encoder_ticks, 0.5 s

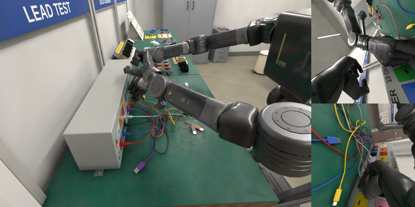R joints 73 34 -69 76 86 -45 -71, 655 -113 33, 59 1 -81, -1 100 0, 0, tips 24 45 103, 20 52 104, 7 45 63, -10 43 56, -22 42 51. L joints 83 22 -87 77 48 16 -49, 659 -89 209, 89 -45 2, 44 87 -22, 10, tips 17 -29 107, 17 -65 108, 6 -43 74, -10 -40 66, -22 -39 59. Torso joints 221. Base. Camera 569 512 431, -2 -83 -56, -100 4 -2
2883,2436,1263,2915,3024,1541,1236,0,24,45,103,20,52,104,7,45,63,-10,43,56,-22,42,51,2995,2300,1056,2926,2592,2226,1486,10,17,-29,107,17,-65,108,6,-43,74,-10,-40,66,-22,-39,59,221,0,0,2048

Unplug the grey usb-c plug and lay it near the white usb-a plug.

2881,2445,1263,2929,3012,1544,1249,0,24,67,83,26,27,86,7,45,63,-11,42,57,-21,41,52,2994,2301,1058,2929,2593,2223,1484,10,17,-29,107,17,-65,108,6,-43,75,-10,-40,66,-21,-40,59,221,0,0,2048
